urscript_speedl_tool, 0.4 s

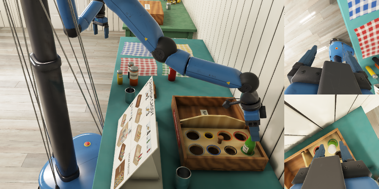R 461 642 695, 35 93 -14, -35 -1 -94, 50. L -261 632 1642, 0 100 0, 79 0 -61, 94. Base. Camera 799, 2 57 82, 100 -4 0

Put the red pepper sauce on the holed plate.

speedl(in_tool([-0.024, -0.057, -0.144, 0.04, 0.01, -0.10]), a=5) # right
rq_move(120) # right
speedl(in_tool([0.000, 0.000, 0.000, 0.00, 0.00, 0.00]), a=5) # left
rq_move(0) # left
set_base([0.000, 0.000, 0.000])
